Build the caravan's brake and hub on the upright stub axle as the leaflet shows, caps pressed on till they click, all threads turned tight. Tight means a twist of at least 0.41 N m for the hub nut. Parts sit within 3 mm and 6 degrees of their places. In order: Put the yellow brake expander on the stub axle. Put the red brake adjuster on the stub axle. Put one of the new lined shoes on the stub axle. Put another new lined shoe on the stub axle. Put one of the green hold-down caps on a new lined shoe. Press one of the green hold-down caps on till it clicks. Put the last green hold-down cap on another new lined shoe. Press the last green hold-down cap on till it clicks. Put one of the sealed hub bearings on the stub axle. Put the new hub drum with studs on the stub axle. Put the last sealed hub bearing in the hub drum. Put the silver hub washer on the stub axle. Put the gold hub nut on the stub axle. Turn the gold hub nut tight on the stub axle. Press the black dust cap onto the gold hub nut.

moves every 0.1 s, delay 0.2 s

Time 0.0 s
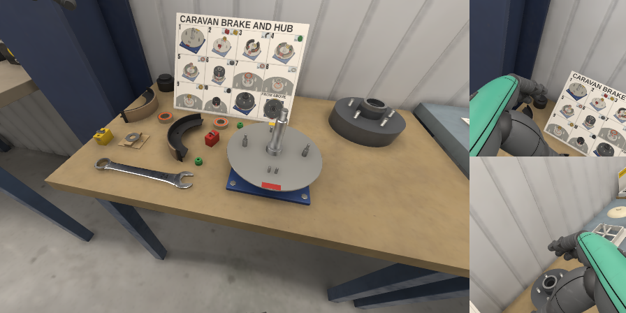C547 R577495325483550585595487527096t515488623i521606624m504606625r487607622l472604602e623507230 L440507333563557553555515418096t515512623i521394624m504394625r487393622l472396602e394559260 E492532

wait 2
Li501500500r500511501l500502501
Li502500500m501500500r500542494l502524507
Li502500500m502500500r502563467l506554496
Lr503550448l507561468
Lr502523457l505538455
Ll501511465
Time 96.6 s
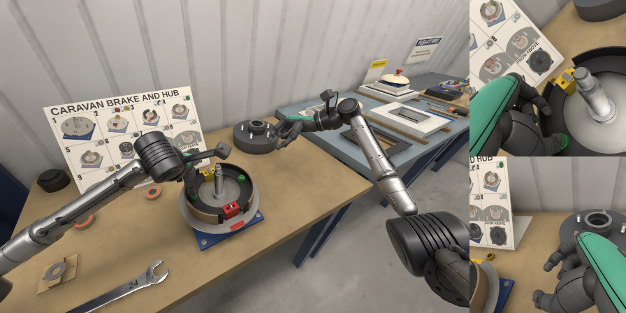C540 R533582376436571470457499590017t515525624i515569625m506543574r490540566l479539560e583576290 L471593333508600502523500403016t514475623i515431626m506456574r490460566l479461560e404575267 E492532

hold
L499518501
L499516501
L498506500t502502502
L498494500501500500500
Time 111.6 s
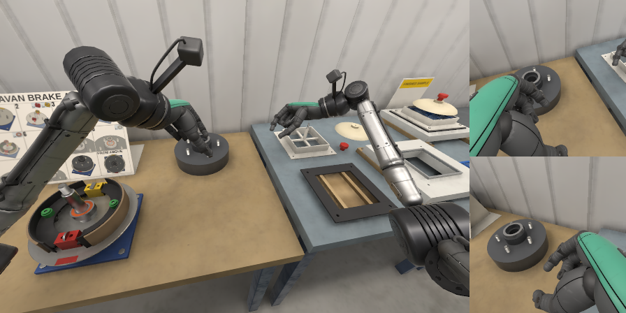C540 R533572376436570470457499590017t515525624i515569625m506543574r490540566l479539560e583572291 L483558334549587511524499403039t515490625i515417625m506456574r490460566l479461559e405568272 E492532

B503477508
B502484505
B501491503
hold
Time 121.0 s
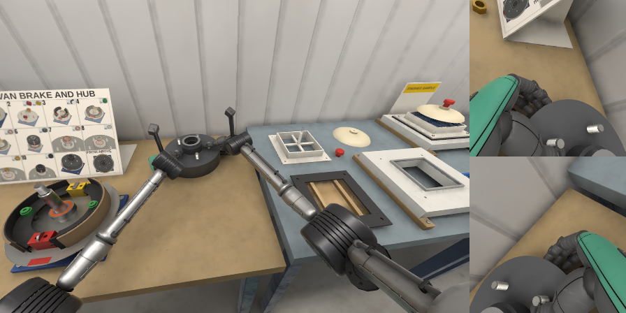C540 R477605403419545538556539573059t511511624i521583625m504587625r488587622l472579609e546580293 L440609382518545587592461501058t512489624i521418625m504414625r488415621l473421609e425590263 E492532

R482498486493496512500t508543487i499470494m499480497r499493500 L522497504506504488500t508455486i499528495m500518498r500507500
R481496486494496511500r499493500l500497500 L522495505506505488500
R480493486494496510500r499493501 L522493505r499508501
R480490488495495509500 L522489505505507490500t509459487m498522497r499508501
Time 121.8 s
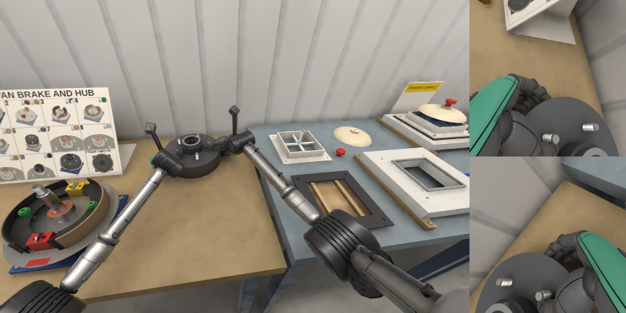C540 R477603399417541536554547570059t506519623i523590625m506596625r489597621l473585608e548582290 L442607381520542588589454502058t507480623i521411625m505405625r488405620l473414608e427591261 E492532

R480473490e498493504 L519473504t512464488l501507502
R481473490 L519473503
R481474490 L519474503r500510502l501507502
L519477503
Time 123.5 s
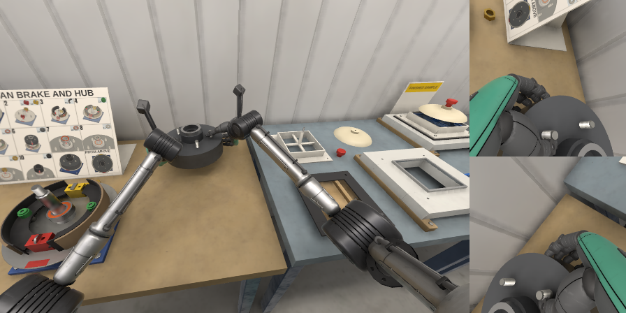C540 R480585393416541536553549569059t504520623i522590625m504597625r487599621l471587608e557578292 L446589375521542588587451502058t507476623i521407625m504401625r487399621l471409608e425589262 E492532

R499454466 L529457476508507495500
R500456465501495509500 L529457475
R500457464502495508500 L528458474
R500457464e513499497 L528459473508507496500
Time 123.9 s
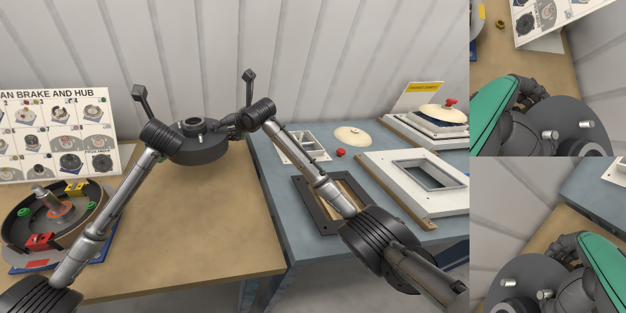C540 R487572382416540537554549569058t503521623i522590625m504598625r487599620l471588608e566580290 L453576364522541589587451501058t507477623i521407625m504401625r487400621l471409608e426589262 E492532

R501458464501496508500e512498498 L527459473
R501458464e510498498 L527460473
R502459464501495508500e508499498 L527461473507507496500
R503461464e509499498 L527463472
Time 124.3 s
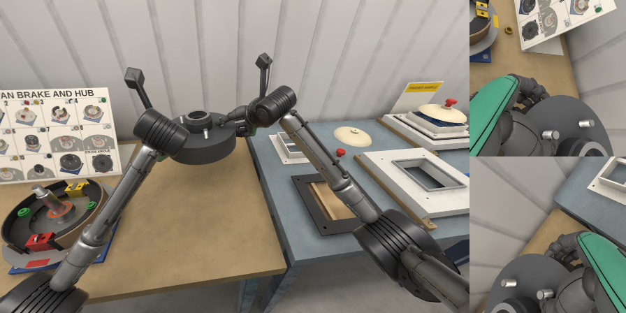C540 R492563372416539538554549569058t503521623i522590625m504597625r487599620l471589608e571580289 L458566355523540589588452499058t508477623i521406625m503401625r487400621l471409608e427589263 E492532

R504464462501496508500e509500497 L527465471
R505469460e510502494 L529471469507507496500e517503501
R506477459501496507500t514531490i498468495e511504490 L530477468e541517487
R508492466t504510496i499487497m501476496r501491502e512507488 L524492473504505497500t505488495i500516496m500525497r500507501l501502500e550525477
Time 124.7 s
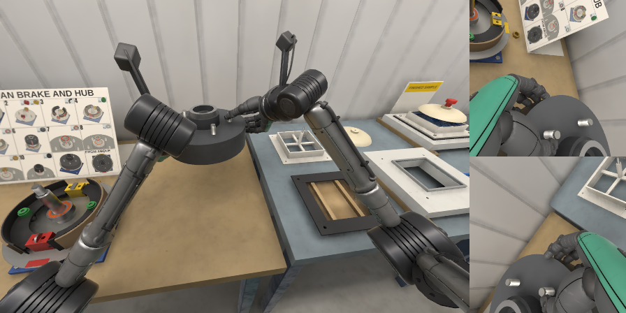C540 R499551361416537539553548569033t509536620i521571624m504597626r487599621l471588608e577579288 L465555344524538589588452497045t509468622i521416626m504401625r487400621l471411609e430587267 E492532

R513499477t503507498i499487497m501485498r500494500l500497500 L514500478t502493498i500514496m500516499r500504500e539521476
R509500486t499480510i500509504m500504503r500497500l500497500 L508501486t499521510i501493503m500497503r500501499l500500499e522512485
Rt499483510i501505504m499504504r500496499l500495500 Lt499518509i501496503m500497503r500503499l500503500
R499499498500500500500t500486507i501503503m499501503r500495500l500495500 Lt499515507i500498502m500501502r500504499l500504500
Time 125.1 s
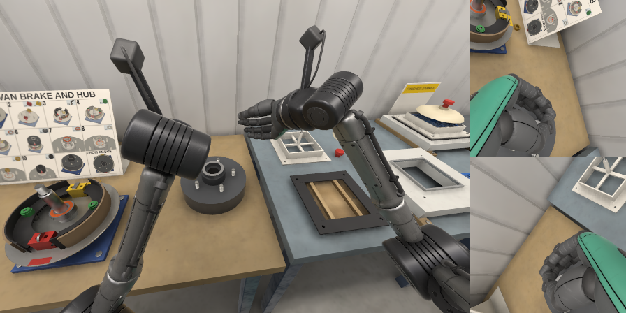C540 R502548349413532537549551571000t515550616i520557622m505559622r488587622l472580609e582581284 L474552334530533589586450490000t516448615i520442623m504437622r488409622l473416610e446594262 E492532

Rt500498502i500497501m500496501r500495500l500495500 L499498499501500500500i500502501m500504501r500505500l500505500
Rt500504500i500494500m500495500r500495500l500495500 Lt500500501i500504500m500505500r500505500l500504500
Ri500494500m500494500r500495500l500495500 Lt500499501i500504500m500505500r500505500l500504500
R500500500t500504500i500494500m500494500r500495500l500495500 L500500500t500498500i500505500m500505500r500505500l500504500
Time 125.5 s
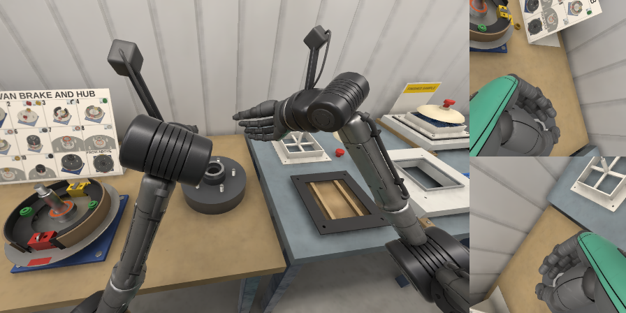C540 R502548348413532537549551571010t515536624i521560626m504562626r488581622l473574609e583581283 L474552333530532590586450489012t515465624i521440625m504436625r488415621l473421609e448595260 E492532

Rt500503500i500493500m500494500r500495500l500495500 Lt500497500i500505500m500505500r500505500l500504500
Rt500503500m500494499r500495500l500495500 Lt500496500i500505500m500505500r500505500l500504500
Rt500504500m500494499r500495500l500495500 Li500505500m500505500r500505500l500504500
Rt501512495i499491496m500496498r500492500l500492500 Lt500497500i500504500m500505500r500505500l500505500
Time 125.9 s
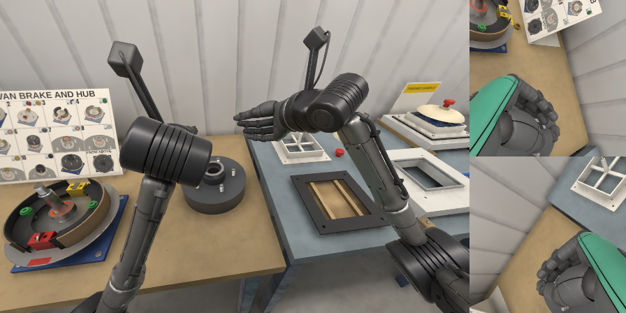C540 R502548348413532536549551571000t515540624i521553626m504555626r488576622l473568609e583582283 L474552333530532590586450489005t515463624i521445625m504442625r488420621l472425609e448595260 E492532

Rt504529486i498483492m501492496r500488500l500488500 Lt500507500i500491500m500494500r500515500l500508500
Rt507541474i498476487m501489494r500485500l500489500 Lt500512500i500485501m500488500r500508500l500501500
Rt507539475i497476487r500484500 Lt500513500i500481500m500483501r500498500l500493500
Rt506534477i496478488 Lt500518500i500482500m500484500r500491500l501488500
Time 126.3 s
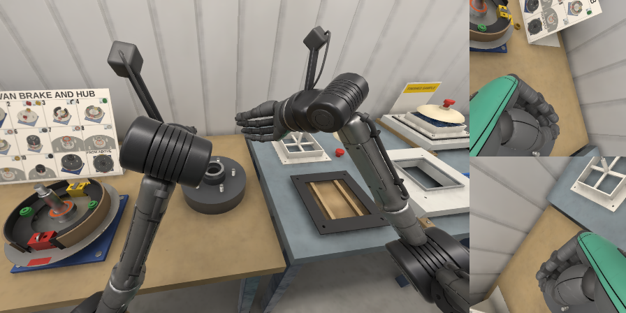C540 R502548348413532537549551571000t515546623i523550625m504550624r488565622l472557609e583582283 L474552333530532590586450489006t515464625i521444626m504443625r488432622l472433609e448595260 E492532

Rt507531477m501490495 Lt500520500i500482499m500483500r500486500l500483500
Rt507530477 Lt500521500i500484500m500482500r500483500l501485499
Rt507529477i499479488m502491495r500499500 Lt500517500i500482500m500486501r500485501l500486497
Rt506527478i500480489 Lt500517500i500481500m500482500r500482500l500488496
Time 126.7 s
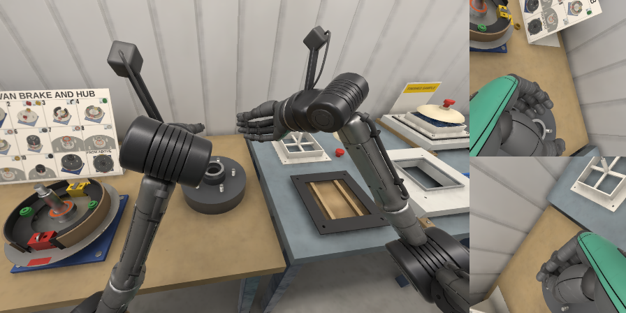C540 R502548348413532537549551571000t512552620i521549625m502550624r488551622l473552609e583582283 L474552333530532590586450489056t515489625i521417626m504418626r488418622l472414610e448595260 E492532

Ri500481490 Lt500516499i500485499m500483500r500484500l500489495
Rt506525480i502482491m502492496 Lt500512498m500485499l500491496
Rt504519486i502486494m502493497 Lt500507498i500495498r500493499l500494497
Rt503512491i505491498m502495499 Lt500503499i500497499r500496499
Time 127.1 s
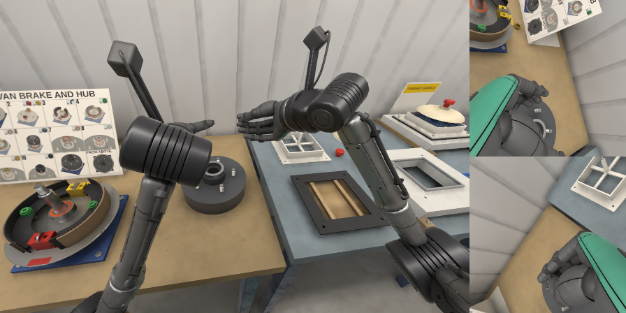C540 R502548348413532537549551571000t511552618i519548624m501551624r487551622l473552609e583582283 L474552333530532590586450489095t515508624i521398625m504399626r488399622l473401605e448595260 E492532

R501503498500501498500t503510492i506495499m501496499l500501500 Lt500493501i500503500m500503499r500503500l500505503
R502516493500503492500t501501496i506502501m501501501r500503500l500504500 Lt500491501i500508500m500509499r500510500l500509505
R502529488500504487500t498485502i502513503m500507501r500508501l500506500 Lt500492501i500512500m500511500r500512500l500509504
R503536486501505484500t497476505i502519504m500511501r500506500l500508500 Lt500495500i500505500m500511500r500504500l500503501
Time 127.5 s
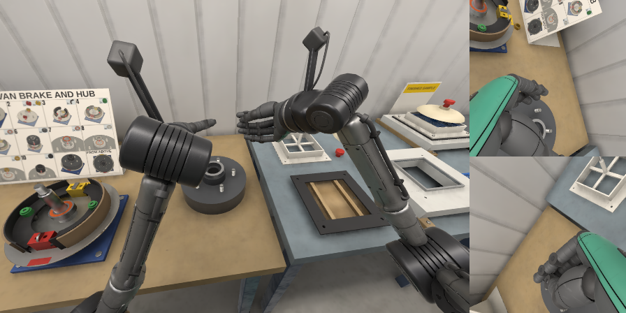C540 R502549347414534538551550571000t513553615i525545624m502550624r488551622l473553609e584582283 L474552333530532590586450489095t515508624i521399625m504396625r488397622l472400605e448595260 E492532

R503540485501506482500m499510502r500505500l500507500 Lt500495500i500503500m500506500r500504500l500501500
R503541485500506482500t500489503i500507502m500505501r500504499 Lt500499500i500502500m501500500
R503541485500506482500t501497502i499501500m501501500e503501497 Lt500490501i500507500m500502500
R503541485500505482500t502501502i498499499 Lt500498500i500501500m500501500
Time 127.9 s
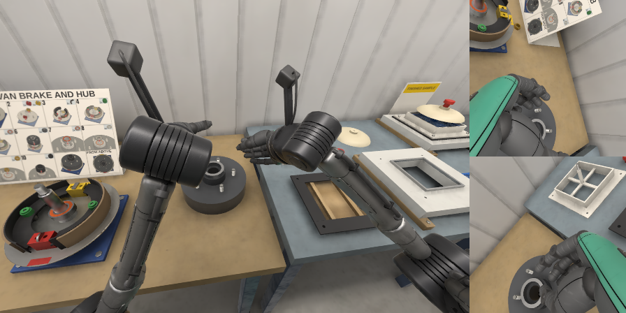C540 R504569341430555545568533566017t511530620i527564628m502561626r488559622l473562609e586583280 L474552333530532590586450489077t515500624i521408625m504407625r488407622l473410609e448595260 E492532

R503541486500505482500t502502502m501500500 Li500498500l499496499
R503542486500506482500t502502502i498499499m501500500 Li500497500
R502541487500506483500i498499499
R500538490500504487500t501501501i498499499e493506498
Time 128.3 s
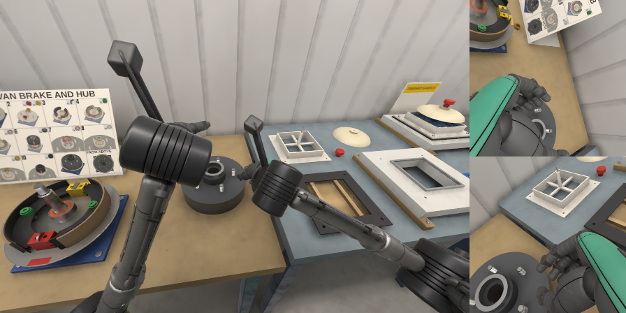C540 R507587336451571551579512559016t513531623i525562627m503561626r487561621l473563609e585585278 L474552333530532590586450489074t515497624i521409625m504408625r488408622l473408608e448595260 E492532

R498536495500503491500i498500500e495505498
R497533500500501495500i499500500e496505496
R495528503500500498500t501501501i499499499e496505495
R493518505i499499499e495504498
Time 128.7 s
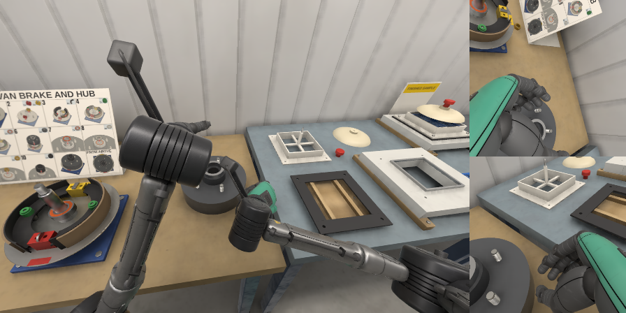C540 R507603334464576554583500556014t514532624i522562626m504561626r487561621l473563609e583588277 L474552333530532590586450489074t515498624i521409625m504408625r488408622l473407608e448595260 E492532

R493509506
R493502507
R492500507
R491499508
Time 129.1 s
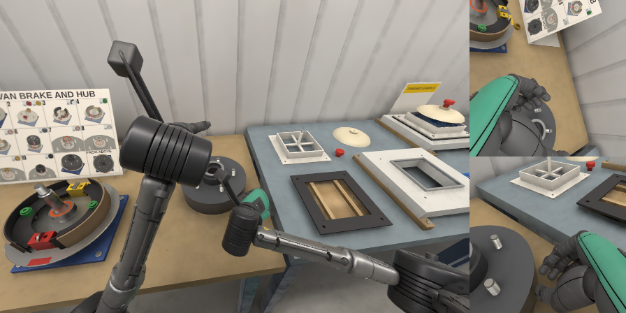C540 R505609336464577554583500556013t514533624i521560625m504561626r487561621l473563609e581589276 L474552333530532590586450489074t515498624i521409625m504408625r488408622l473407608e448595260 E492532

R490500510t505499501
R488500512t506499501i501499500
R486500513t508499501
R485501515t509498501
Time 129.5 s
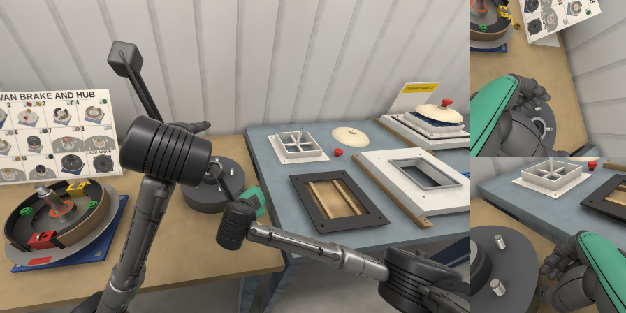C540 R502609339465577553583500555012t510535624i520562626m504561626r487561621l473563609e577590279 L474551333530532590586450489074t515498624i521409625m504408625r488408622l473407608e447596261 E492532

R484501515t510497501i501496499
R484501514t511496502i502495499
R484500513t513495502i502494499
R484500513t514494502i502492498
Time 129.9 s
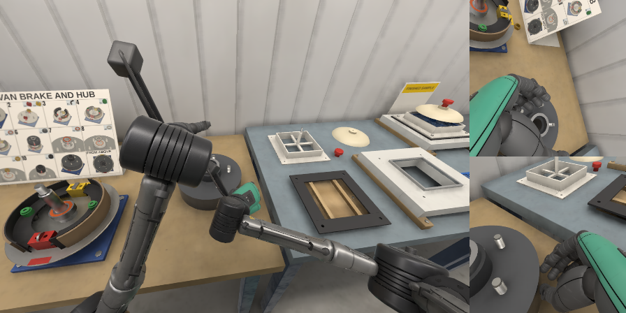C540 R499609342466577554584499555011t510537623i520564626m504561626r487561621l473563609e573590280 L474552333530532590586450489074t515498624i521409625m504408625r488408622l473407608e447596260 E492532

R487499511t514494502
R496498502t515494502i500491498
R504492495501498503500t515494501e512497499 L497505503499500500500
R506478495501496508500t514495501i499494498e519493499 L492517507498499502500e485504495
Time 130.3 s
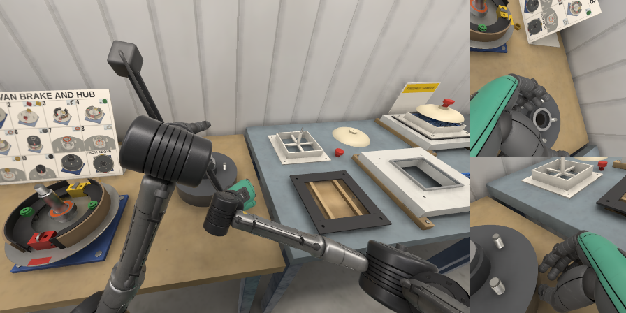C540 R496609344465577553583499555012t511535624i522563626m504561626r487561621l473563609e571590281 L474552333530532590586450489074t515498624i521409625m504408625r488408622l473407608e447595260 E492532

R505466501500494512500t509497500i499502500 L488531511497498503500e472506490
R502463509500493515500t500501500i500504501 L485539514497498504500e472508484
R501470518500492515500t491503499i500505501 L484542515497498505500e479510481
R500482530500491516500t490504500 L483543516496498505500e483509482
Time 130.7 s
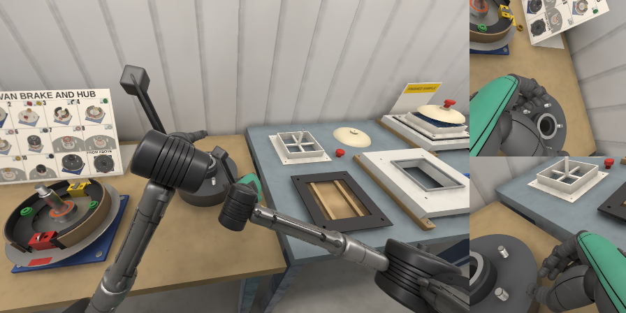C540 R498599343452572551579510561015t526529625i521557624m504561626r487561621l473563609e578588280 L470561336527536589587452492074t515498624i521409625m504408625r488408622l473407608e442597258 E492532

R501491539500491516500t493503499 L484543516496498504500e485507484
R501496544500492516500 L484543516496498504500e487505486
R501498543500492515500 L484541515497498504500e489503489
R500499537500493513500 L486534512497498504500
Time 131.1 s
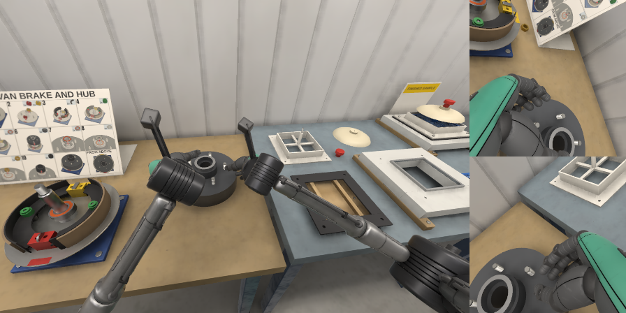C540 R497591355431559542566527570013t516533624i521560625m504561626r487561621l473563609e584584280 L463580343522542588591458497074t515498624i521409625m504408625r488408622l473407608e434600250 E492532

R500499527500495509500 L490524508498499503500
R500499514500497505500 L495512504
hold
hold
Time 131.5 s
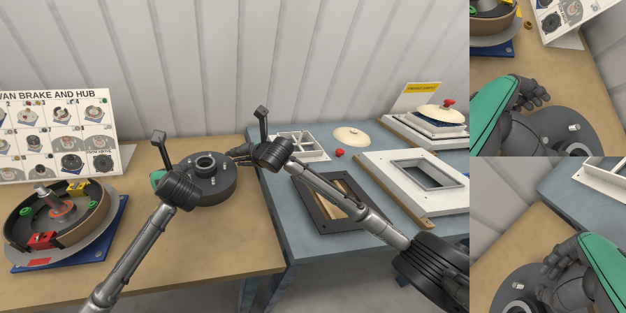C540 R496590369419547535554538575013t515533624i521560625m504561626r487561621l473563609e585582281 L458593348519546587593462500074t515498624i521409625m504408625r488408622l473407608e430601246 E492532

hold
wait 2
R500501500
hold
hold
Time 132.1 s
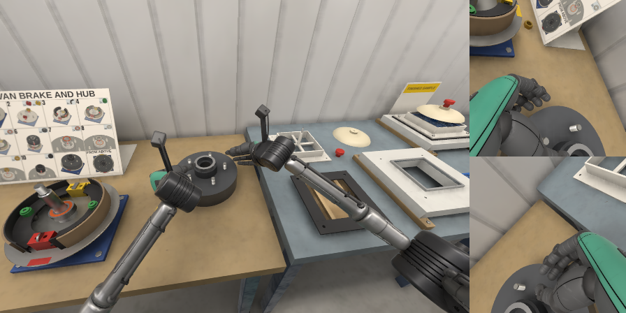C540 R496590369419546535554538575013t515533624i521560625m504561626r487561621l473563609e585582281 L458593348519546587593462500074t515498624i521409625m504408625r488408622l473407608e430601246 E492532

Rt500498500i500502500m500501499r500502500l500502500
Rt500492500i500508500m500507499r500508500l500507500
Rt500487500i500513500m500512500r500511500l500511500
Rt500484500i500516500m500516500r500515500l500513500
Rt500483500i500517500m501517500r500517500l500518500
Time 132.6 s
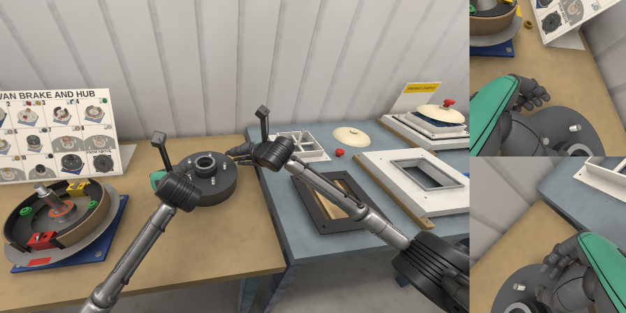C540 R497590370419546535554538575017t515531624i521563625m504563625r487564621l473566609e585582281 L458593348519546587593462500074t515498624i521409625m504408625r488408622l473407608e430601246 E492532

Rt500482500i500517500m501518500r500519500l500518499
Rt500486500i500513500m500513500r500514500l500513498
hold
hold
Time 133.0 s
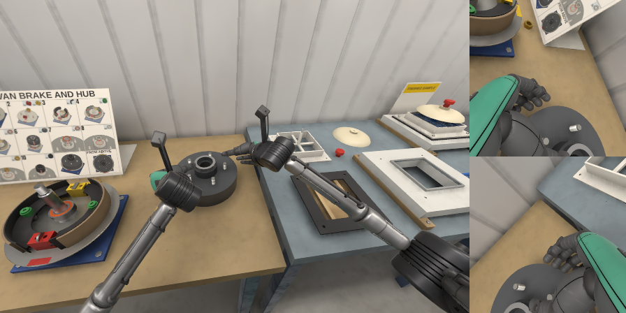C540 R497590370419546535554538575059t515510624i521584625m504584625r487584622l473587609e585582281 L458593348519546587593462500074t515498624i521409625m504408625r488408622l473407608e430601246 E492532

Rm500501500
hold
hold
R499511501500499500500 L501510499499498500500
R499522501500498500500 L501521499499497500500
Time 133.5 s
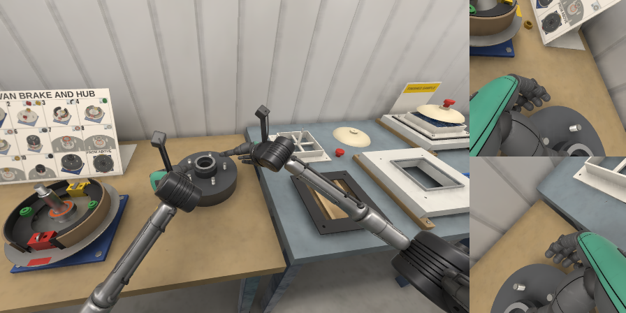C540 R497590370419546535554538575075t515502624i521591625m504591625r487592621l473591609e585582281 L458593348519546587593462500074t515498624i521409625m504408625r488408622l473407608e430601246 E492532

R499526501500498500500 L501525500500497500500
R500523501 L500523500e498502493
R500522500 L500521499e496501494
R499519500 L500519500e497501495
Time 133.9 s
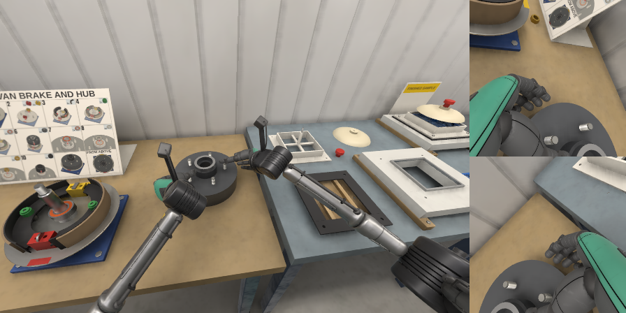C540 R496599370418546533552538577075t515502624i521591625m504591625r487592621l473591609e585584279 L458601347515547587593462504074t515498624i521409625m504408625r488408622l473407608e432603244 E492532

R497514501 L499514503
R495508504 L498508507
R494503507 L497503509
R495501508 L496501508
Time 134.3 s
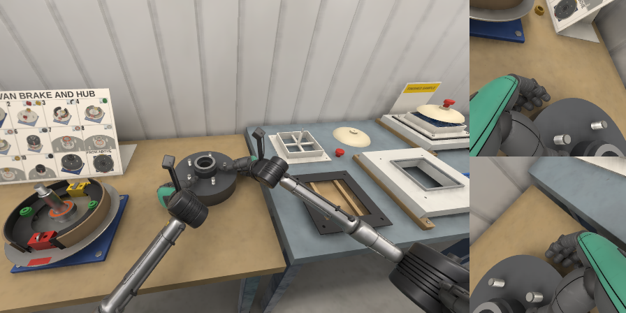C540 R495606371418546533552538577075t515502624i521591625m504591625r487592621l473591609e584586278 L458608348515546587593462504074t515498624i521409625m504408625r488408622l473407608e430603242 E492532

R497501505l499503499 L497501505
hold
Rl498504499
Rt501504500i500496500m500497500r500497500l498498501 Lt500497500i500503500m500503500r500503500l498503501
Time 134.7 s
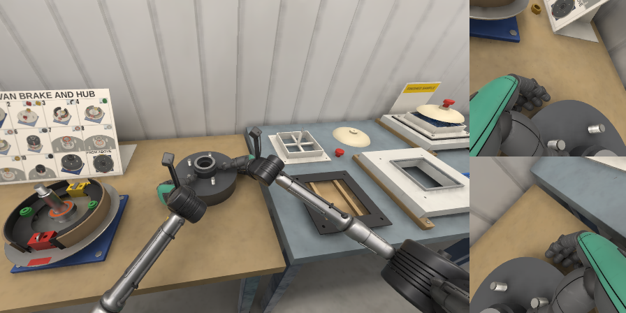C540 R494606373418546533552538577074t514502624i521591625m504591625r487592621l474591608e581587279 L457609351515547587593463504074t515497624i521409625m504408625r488408622l474408608e430603243 E492532

Rt501506500i500494500m500495500r500495500l499495501 Lt500495500i500505500m500505500r500505500l499505501
R498501500500500500500t501506500i500494500m500495500r500495500 Lt500495500i500505500m500505500r500505500l499506501
R499500500t500500501i500494500m500495500r500495500l499495500 Lt499500500i500505500m500505500r500505500l499502500
Rt500499500i500494500m500499500r500495500l499495500 Lt500501500i500505500m500505500r500505500l499499499
Ri500499500r500499500l499495500 Li500505500m500501500r500505500l499497498
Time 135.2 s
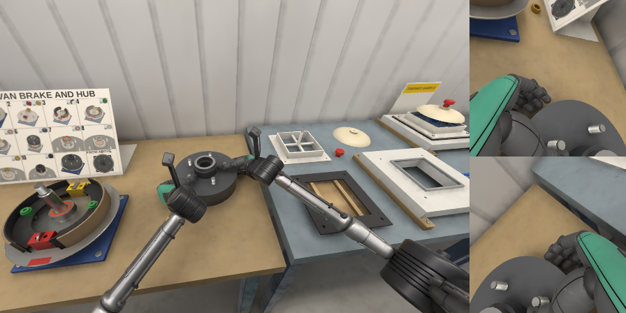C540 R493607373418546533552537577066t515506624i521586625m504587625r487587621l474587609e581587279 L457609351515547587593462504067t515495624i521413625m504413625r488412622l474416610e431603243 E492532

Rt501519499i500493500m500496500r500498500l499498500 Li500505500m500499500r500505500l499496498
Rt503538494i499484498m500491498r500496500 Li500505500m500499500r499500500l499496498
Rt504549487i499476496m500487498r500494500 Lt500491500m500502500r500501500l499499498
Rt505545488i499475496m500486498r500493500 Lt502472498i500512499m500508499r500503500l499502498
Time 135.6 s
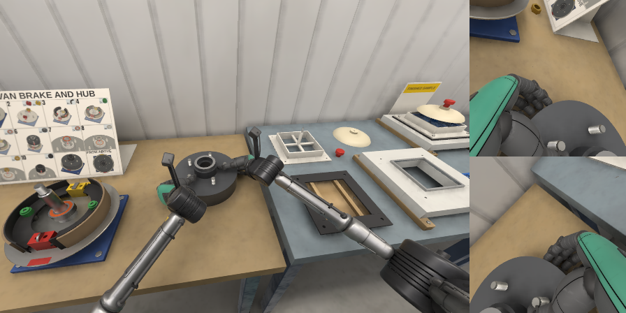C540 R493607373418546533552537577062t514508624i521583625m504586625r487586621l473582609e581587279 L457609351515547587593463504065t515497624i521419625m504414625r488417622l474418611e431603243 E492532

Rt505546487i499472495m501483497l500497500 Lt503455491i499521496m500512498r500506499
Rt505545487 Lt504453489i499525495m500513498r500507499
Rr501492499 Lt505453487i499528494m500516497r500508499l499501500
Rm500483497 Ll500503500
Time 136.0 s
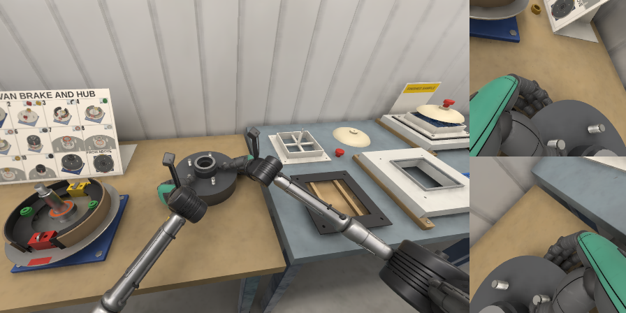C540 R493606373419547534553536577058t514511624i521583625m504586625r487586622l472580609e580587279 L457609351515547587593463504058t514491624i521419625m504415625r487417621l473420609e431603244 E492532

hold
Lm500517497
hold
R501501502498498502500
R500501500496497504500 L501500502502501495500
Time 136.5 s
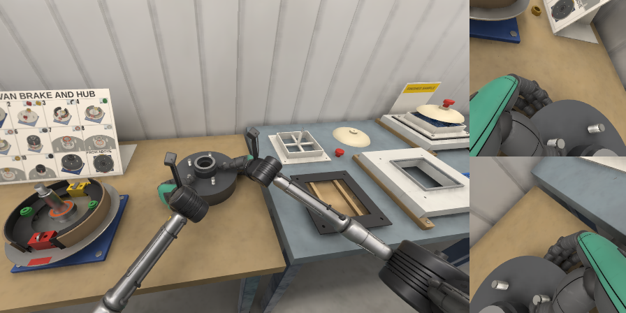C540 R493606373419547535553535577058t514511624i521583625m504586625r488585621l472579609e580587279 L457609351514547587593464505058t514490624i521419625m504416625r487417621l473422609e431603244 E492532

R498501498494497507500e506495502 L505500502503502492500
R494500495494497509500 L509499503504502491500
R491500491494497510500 L514499504505503490500
R487499487493496511500t510544487i499471494m499480497l500498500 L519498505506503489500t509456487i499530493l500502500
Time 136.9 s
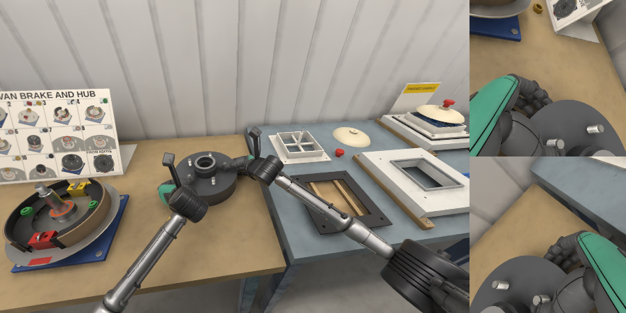C540 R493606373417545534552539576059t512512624i521583625m505587625r488587621l472579609e581587280 L458609351515545588592461505058t512490624i521419625m504414625r487415621l473422609e432603244 E492532

R483498485492495512500 L523497506506504488500t507455487i499529494m500519497r500507500
R482496484493495512500t509542487i499470495m499479498r499492501 L523495506506506488500
R482494485r499492501 L523493506506507489500t508459487r499508501l499506501
R481490486494495509500 L522489506r499509502l499507501e501500501
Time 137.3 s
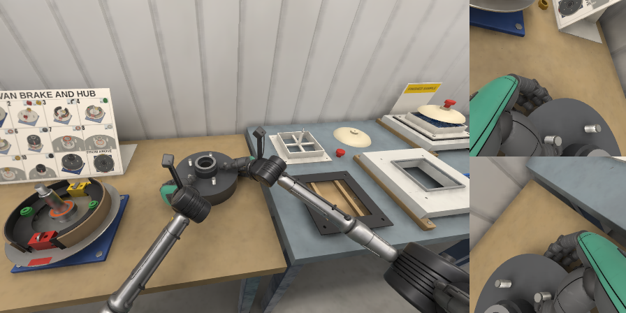C540 R494605371415541533550545574059t509517624i522588625m506593625r489593620l473584608e582587278 L459608351514542590589456507058t510483624i523413625m506408625r489408620l474417608e434603242 E492532

R480486488t510538487r498491501l499493501 L521485506506506490500e501499503
R480482488496494510500 L519481506r499509502l499508502
R480479489r498491502 L518478506
R480477489 L517476505t511466488r500509501l500509502
